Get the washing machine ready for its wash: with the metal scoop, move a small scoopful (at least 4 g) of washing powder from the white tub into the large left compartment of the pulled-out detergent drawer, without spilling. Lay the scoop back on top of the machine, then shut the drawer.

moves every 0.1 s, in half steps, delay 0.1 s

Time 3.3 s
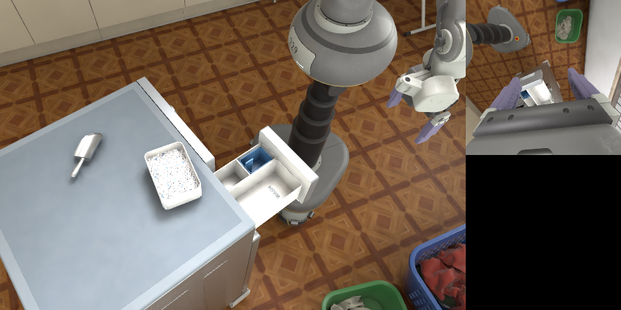C558 R600666379500600500540500408094e587557445

hold
R500504500
R500518500e500518500
R500538500e500536498
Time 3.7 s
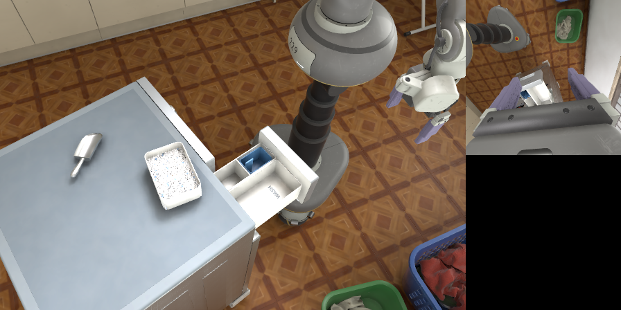C558 R600666379500600500540500408094e587557445

R500556500e500552498
R500562500e501558496
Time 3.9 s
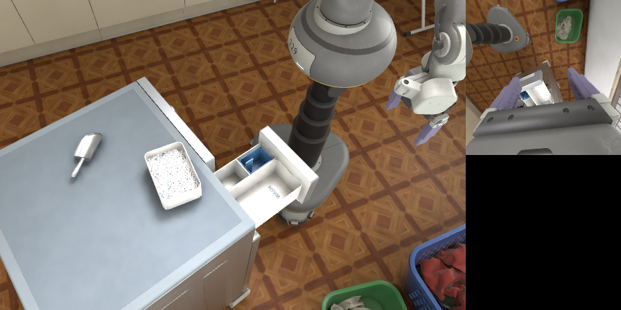C558 R600669378500600500540500408094e587560445

R500562500e502558498
R500552502e500554502
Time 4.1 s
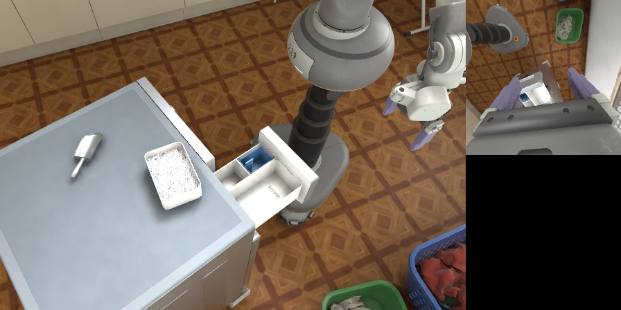C558 R600674378500600500540500408094e587564445

R500534502e500542508
hold
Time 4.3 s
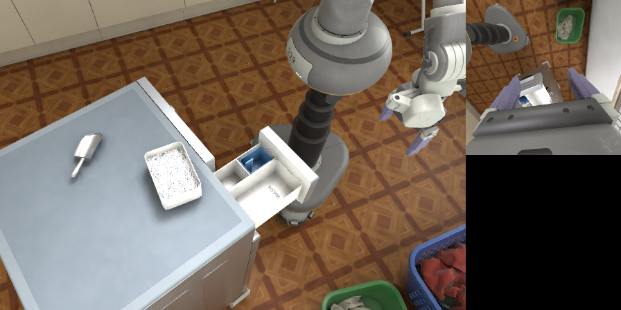C558 R600679378500600500540500408094e587569444

R500502500
hold
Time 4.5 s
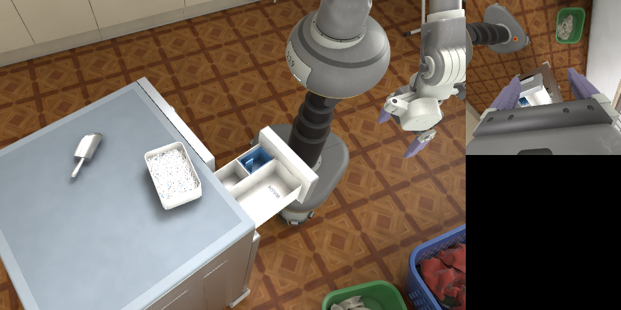C558 R600681379500600500540500408094e587572445

hold
hold
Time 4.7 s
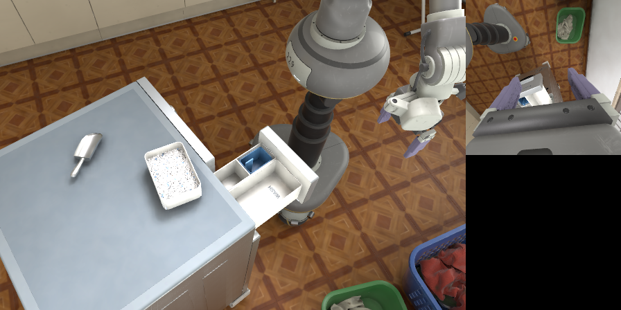C558 R600681379500600500540500408094e587572445

R472502502496506499460
R441504503493514497500
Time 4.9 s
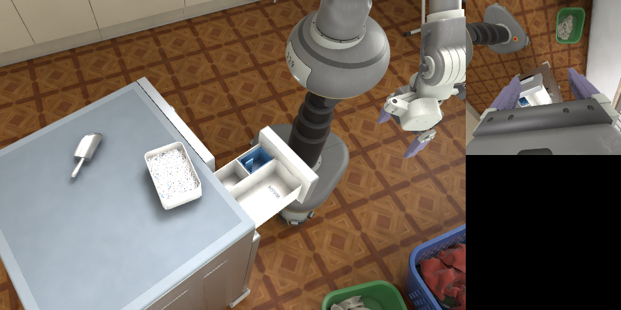C558 R600681378500600500540500408094e587572445

R400506504487524497500
R374508504485532495500
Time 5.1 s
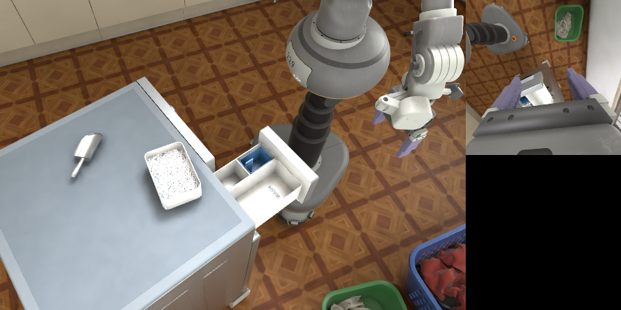C558 R595682379501600498536498407079e586572446

R357508503480538494500
R347508503478542493500
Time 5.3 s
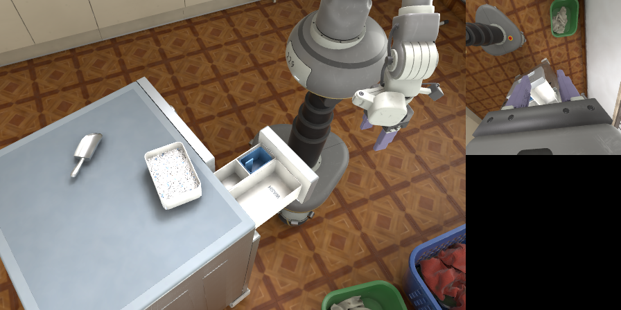C558 R584682379502600493527492404054e583571448

R343508504476544493500
R339508505476546495500
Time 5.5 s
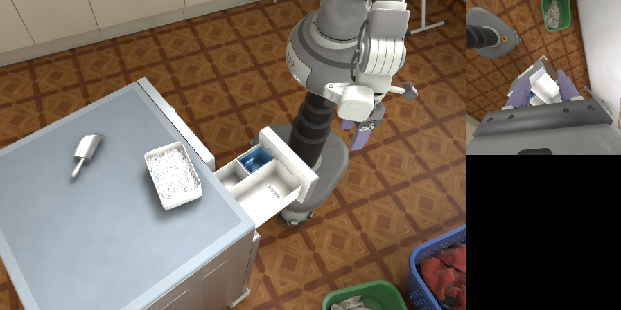C558 R571683379503599486515486402054e578570450

R339508503476546495500
R339508505476548493500
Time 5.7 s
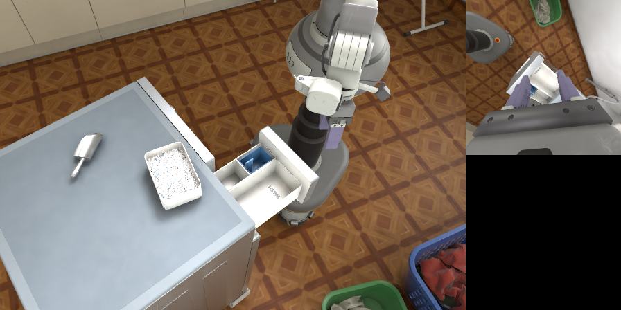C558 R558684379503598479501479402054e573570452

R339508505476548493500
R339508505474550494500
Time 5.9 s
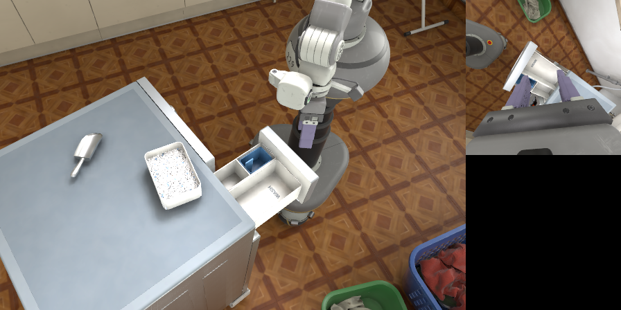C558 R544685379502596472487472405054e568570453

R339508503474550494500
R339508503474550494500
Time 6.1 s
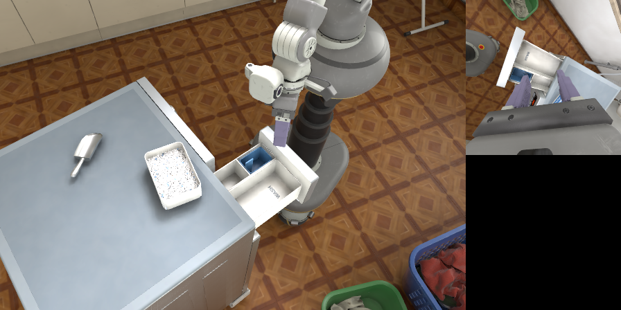C558 R531685379499594465473466410054e561571454

R337506504474550494500
R339506505474550494500
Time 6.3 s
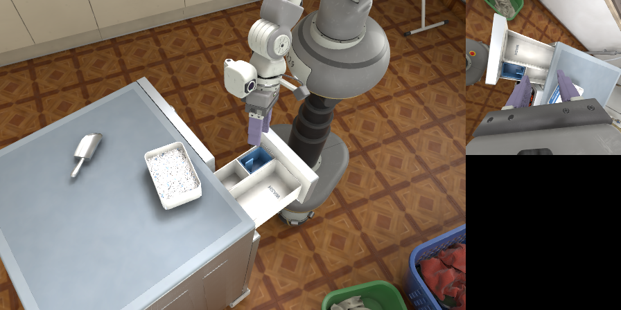C558 R517686379496591459459461418054e554573455

R337506505474552494500
R337506505474552494500
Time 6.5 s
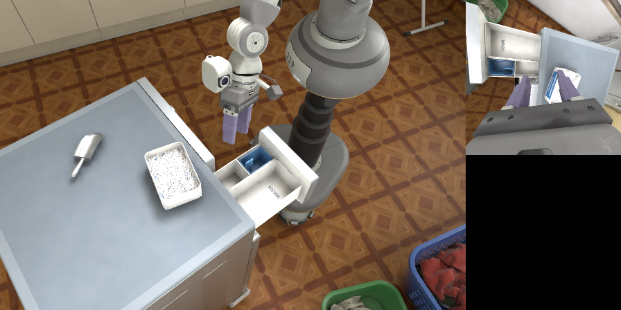C558 R503687380491588453447456428054e547576456

R337506505472552494500
R337506505472550494500
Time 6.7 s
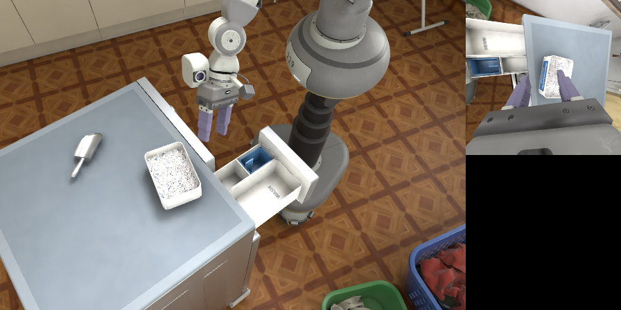C558 R490687380486585449436453440054e540579458

R337506505474550494500
R337506505474548494500
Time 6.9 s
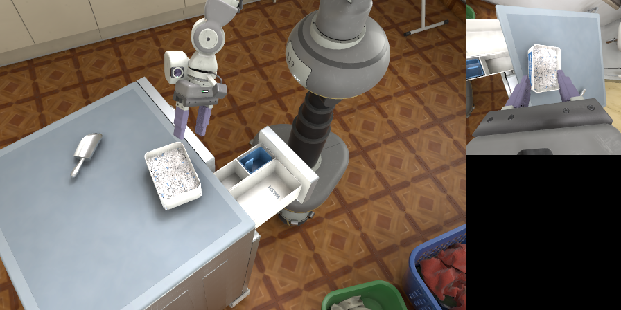C558 R476688381480581445427450454054e532584460

R337506505474548494500
R337506505474546494500
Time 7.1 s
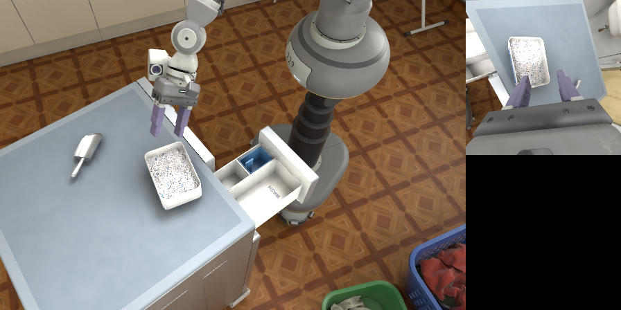C558 R462688381474577442420449468054e526589461

R335506506476546495500
R337506505476544495500
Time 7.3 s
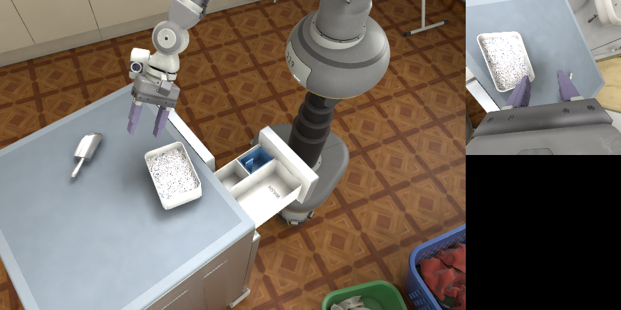C558 R448689382467574441416449483054e520594461

R339510505476544495500
R345518504479540497500
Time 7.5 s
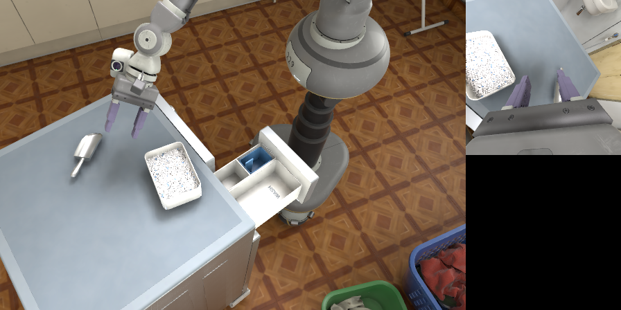C558 R434690383461571441413450497054e516601460

R366542495483532498500
R392566483487524499500
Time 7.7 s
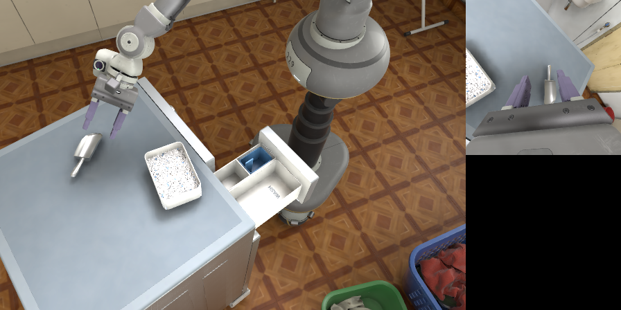C558 R421691384456568442413452510054e512609457

R429578477
R457572475496508501500
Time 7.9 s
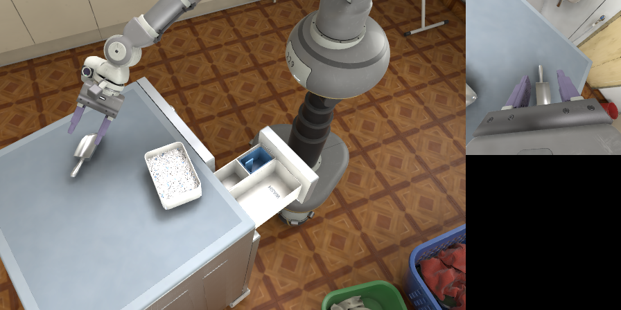C558 R412697383453567443413453517054e508620453

R484548481
hold
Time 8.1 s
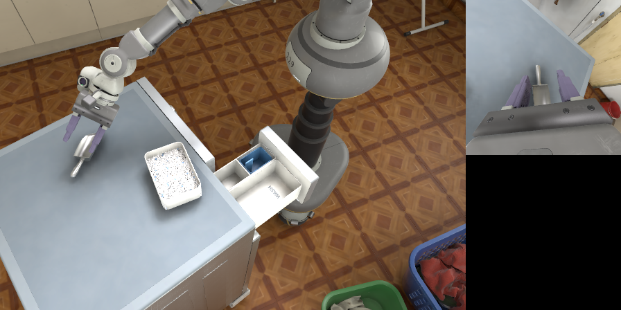C558 R408704381452566443414454519054e506629451

R502506491
hold
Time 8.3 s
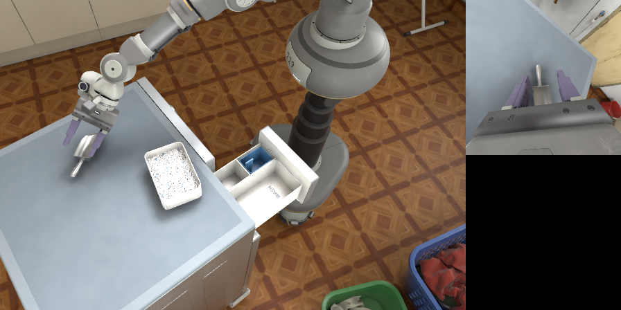C558 R408705380451566443414453519054e506633450

hold
hold
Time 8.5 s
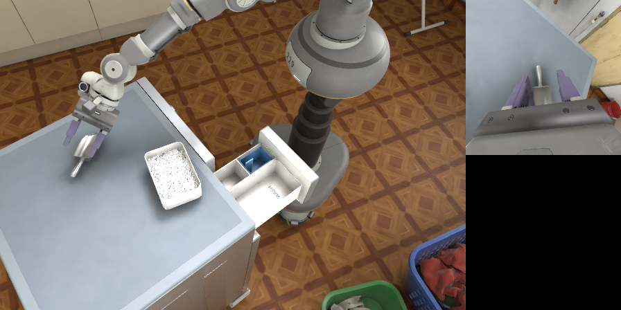C558 R408705380451566443414453520054e506633449

hold
R510496490504502499500
R516492482510506498500
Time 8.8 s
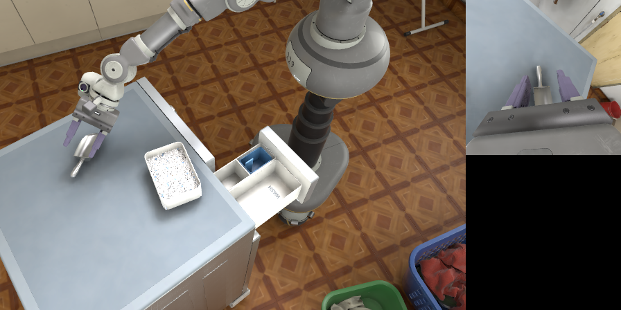C558 R408705380451566443414453519054e506633449

R523490474514508497500
R523488476516510497500
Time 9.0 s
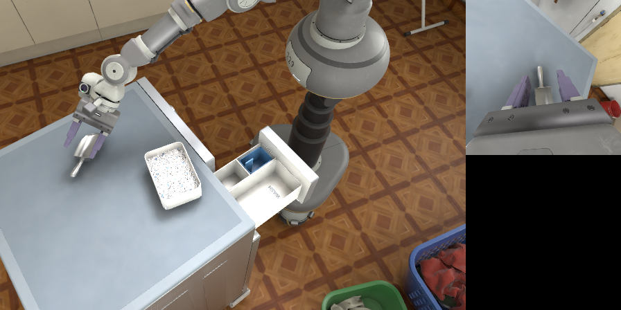C558 R409705378451567445414453520054e507632447

R515492484
R507494492
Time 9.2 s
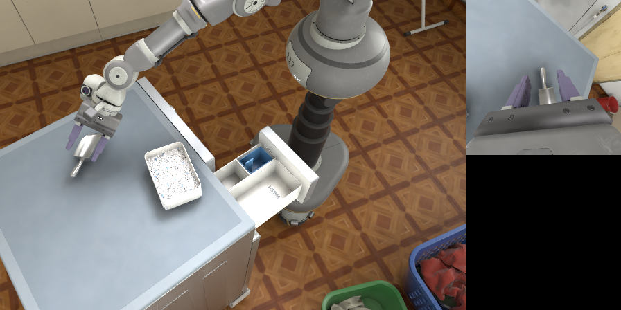C558 R411704376450570449414453520054e510631443

hold
hold
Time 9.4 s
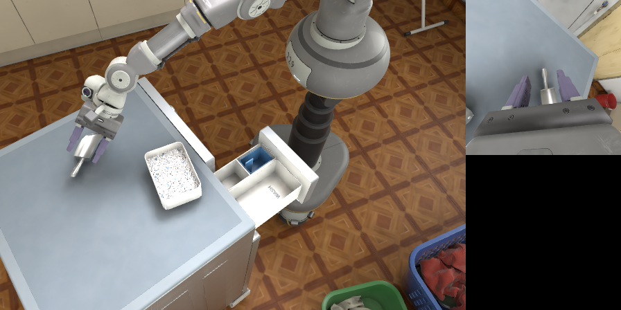C558 R412704375450571451414453520054e512631440

hold
hold
hold
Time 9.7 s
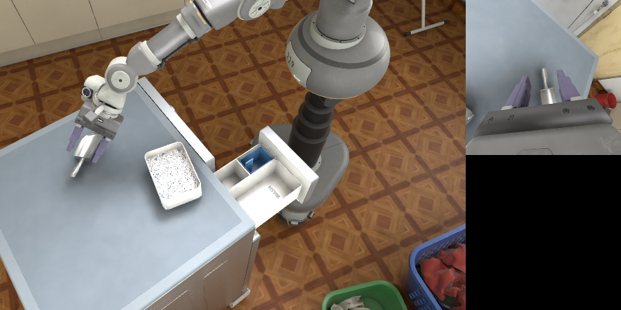C558 R412704375450572452414453520054e512631440

R505502532506502490500
R509504559512504481500
R510504582515506474500
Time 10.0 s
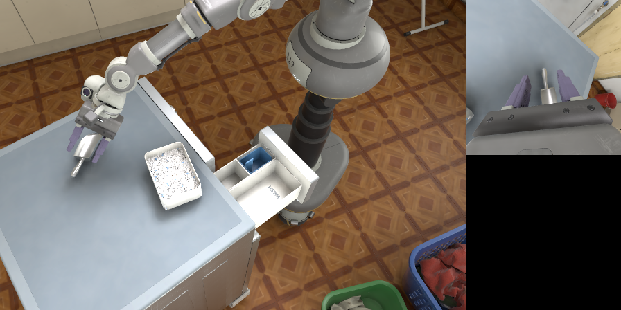C558 R412704376450572452414454520054e512631440

R512504579515508474500
R508502556510506481500
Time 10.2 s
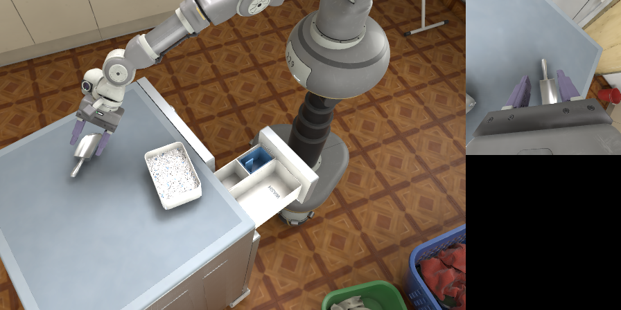C558 R413704383455578456411459519054e512629441

hold
hold
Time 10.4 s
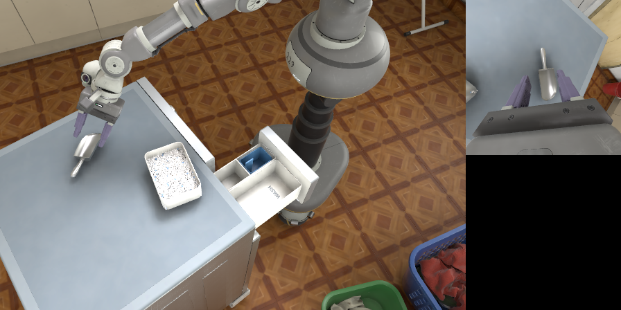C558 R414704388459582460409464520054e511628442

hold
R500500502
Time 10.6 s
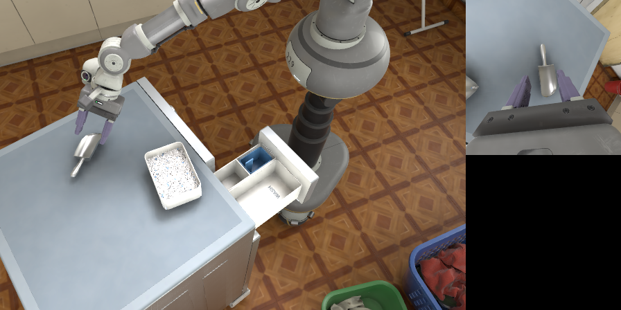C558 R414705389460583461408465520054e511628443

hold
R500512500500500500462
R498534500
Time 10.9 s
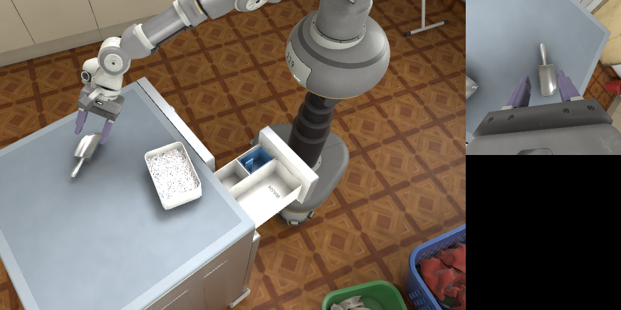C558 R414705390460583461408466520054e511628443

R497556497
R493564495
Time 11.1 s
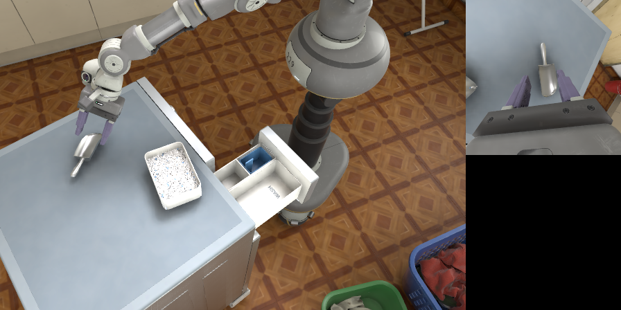C558 R414707390460583461408466520054e511629442

R492560490
R489550488
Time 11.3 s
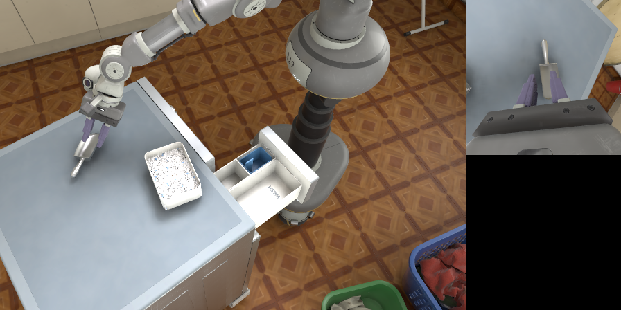C558 R413712389461583461408466520018e510633442

R491534488
R492518493
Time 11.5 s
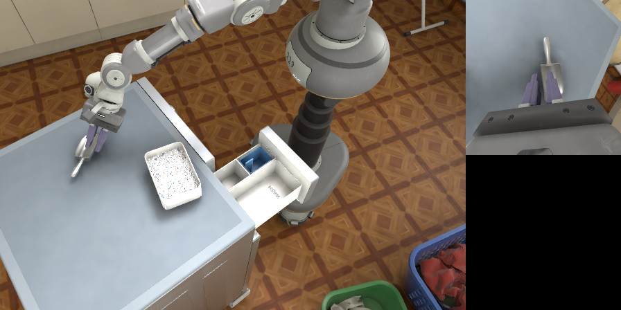C558 R412717388461583461408466520016e509639442

hold
hold
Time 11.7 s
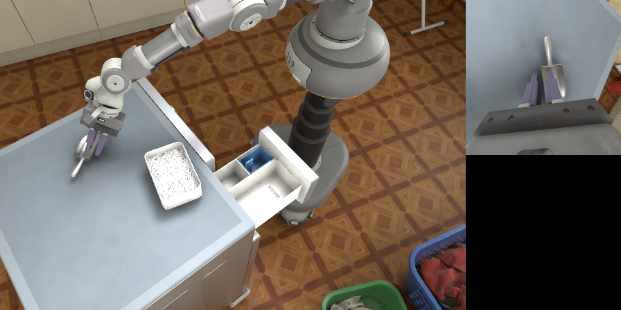C558 R412719387461583461408466520016e508642442

hold
hold
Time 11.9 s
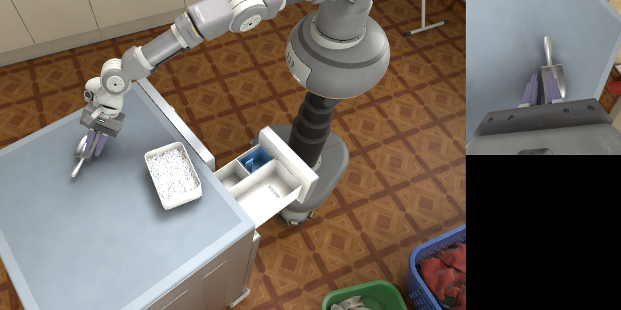C558 R411719387460583461408466520016e508643442

R502498500500498500484
hold
hold
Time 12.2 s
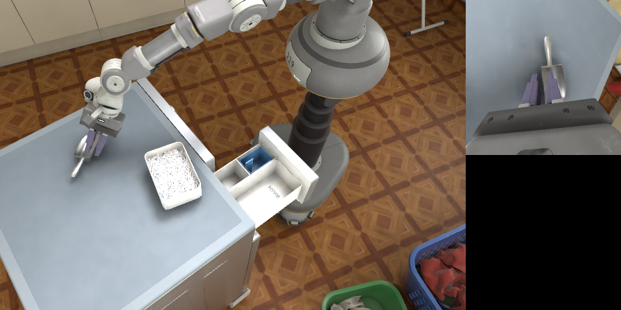C558 R412719387461583461408466520016e508643442

hold
hold
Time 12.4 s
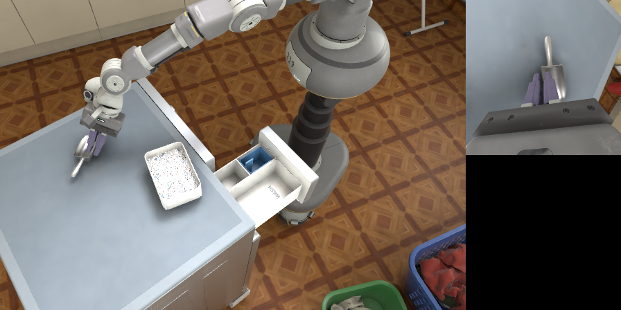C558 R412719387461583460408466519002e508643443

hold
R503492505500496500500
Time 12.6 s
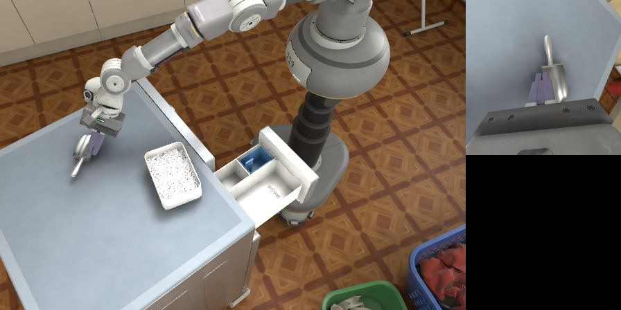C558 R412719387461583460408466519001e508643443

R509478514500488500500
R519474529500474500500
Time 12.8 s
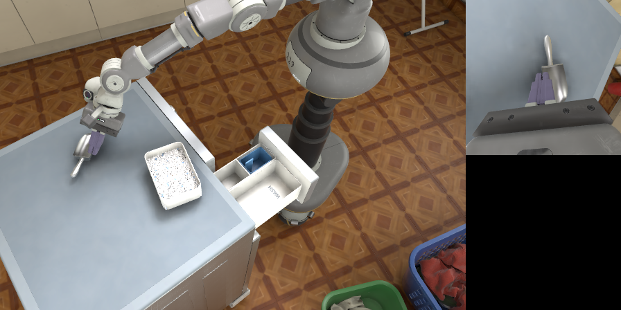C558 R412719388461583460408466518001e508642443

R532480544500460500500
R543490554500446498500
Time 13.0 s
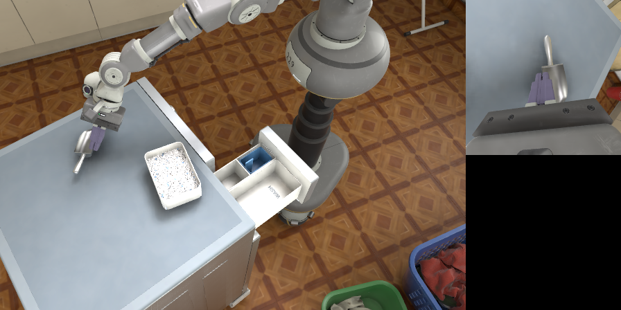C558 R413717390464583457407465511001e507638444

R548496559500440498500
R550496561500436498500
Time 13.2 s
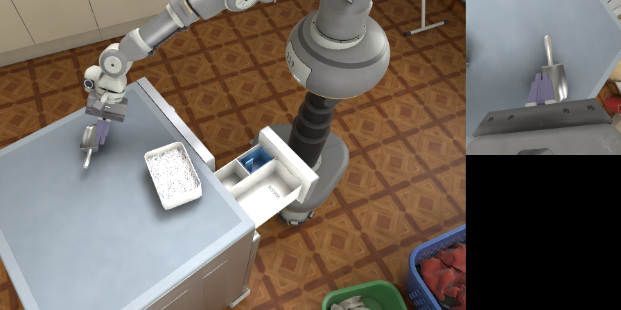C558 R417716395471583452406466496001e506633449

R550498561500436500500
R550498561500436500500
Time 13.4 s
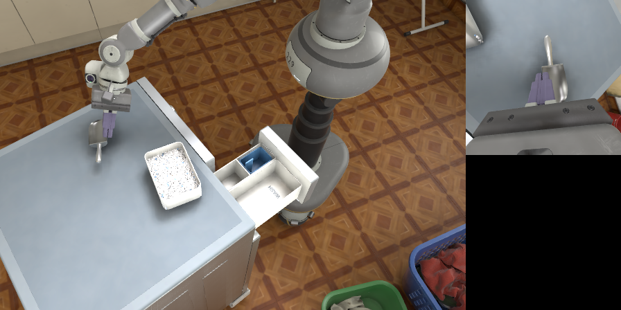C558 R421716400481583448408466479001e504630455

R549498563500436498500
R549500565500436498500
